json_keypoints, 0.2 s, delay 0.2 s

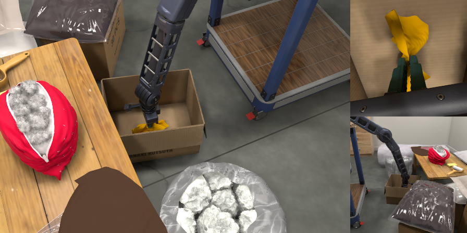R 770 119 75, 0 0 -100, -10 -99 0, 7. Camera 1063 896 1421, -26 -48 -84, -91 42 4
{"arm": {"points": [769.7, 118.6, 195.5, 771.5, 132.5, 75.5, 768.6, 105.3, 75.5]}}

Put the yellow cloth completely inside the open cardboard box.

{"arm": {"points": [769.7, 118.6, 195.5, 773.7, 153.8, 75.6, 766.4, 83.9, 75.4]}}
